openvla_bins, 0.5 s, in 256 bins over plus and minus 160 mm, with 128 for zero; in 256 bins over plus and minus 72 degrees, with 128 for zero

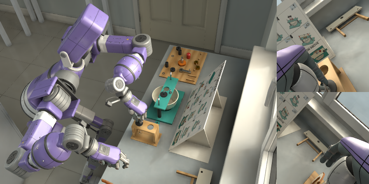R -95 272 1154, 8 66 75, 99 3 -14, 69, tips 15 5 124, 24 89 126, 6 89 126, -10 40 66. L 3 134 1435, 8 66 75, -92 -24 31, 0, tips 15 -37 124, 17 -55 126, 7 -43 68, -10 -40 61. Base. Camera 1287, -8 -66 -75

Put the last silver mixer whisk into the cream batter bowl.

128 128 128 128 128 128 184 128 128 128 128 128 128 128 128 128 128 128 128 123 74 70 128 128 128 1 128 132 129 127 125 129 128 128 127 128 128 127 128 128 128
